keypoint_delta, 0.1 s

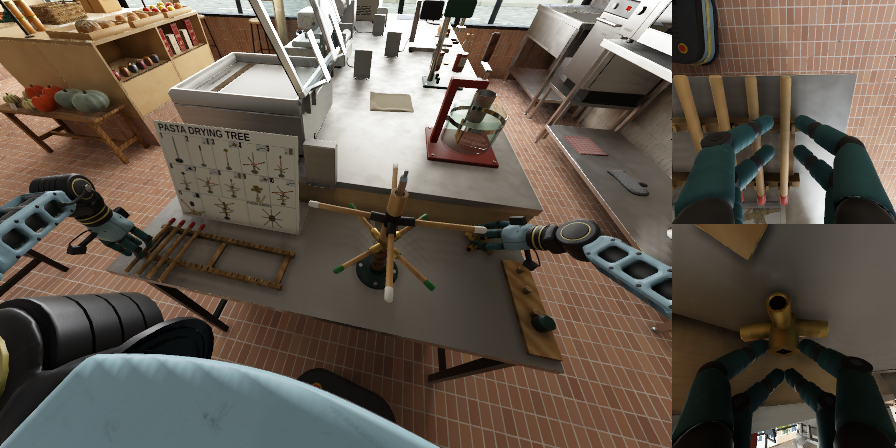R 434 537 397, -32 72 61, -88 0 -47, 31, tips 19 -24 131, 19 24 131, -19 7 132, -19 -7 131. L -565 541 347, 0 100 0, -97 0 23, 21, tips 19 18 131, 19 -19 131, -19 -18 131, -19 19 131. Base. Camera 1368, 0 78 63, 100 0 0

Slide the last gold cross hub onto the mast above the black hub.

R500500500483500491517500509t500507498i500491497m500492496r500508496 L500500500505500499496500501i500500500m500500500r500500500 B500500500
